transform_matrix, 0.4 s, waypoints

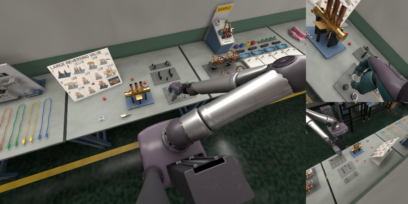R 382 -139 103, 4 1 -100, 97 26 4, 20, tips 15 28 124, 21 63 125, 4 64 125, -13 57 122, -27 59 109. Base. Camera 2 133 822, 44 -14 -89, -30 -95 0
matrix: -0.257 0.966 0.042 0.382 0.967 0.256 0.013 -0.139 0.001 0.044 -0.999 0.103; gripper: 0.020; thumb: 0.015 0.028 0.124; index: 0.021 0.063 0.125; middle: 0.004 0.064 0.125; ring: -0.013 0.057 0.122; little: -0.027 0.059 0.109
base: 0.000 0.000 0.000

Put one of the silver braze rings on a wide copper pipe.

matrix: -0.272 0.961 0.042 0.401 0.962 0.271 0.011 -0.090 -0.001 0.043 -0.999 0.232; gripper: 0.005; thumb: 0.016 0.032 0.123; index: 0.021 0.061 0.125; middle: 0.004 0.062 0.125; little: -0.027 0.060 0.109
